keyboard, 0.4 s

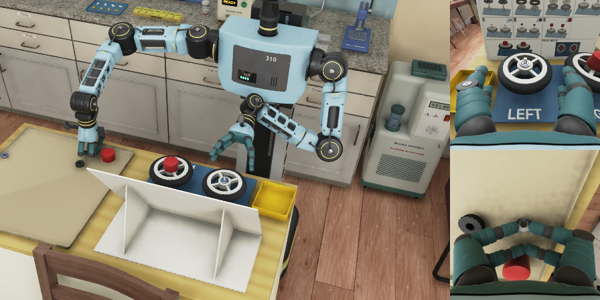R -423 1110 1275, 0 100 0, 14 0 99, 12, tips 19 -15 110, 19 13 110, -19 6 108, -19 -7 108. L 64 1005 1144, -30 37 -88, -95 0 32, 112, tips 19 66 131, 19 -66 131, -19 -66 131, -19 66 131. Base. Camera 1112, 3 64 76, 100 -4 0

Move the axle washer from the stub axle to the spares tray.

R> f1 s1 x12
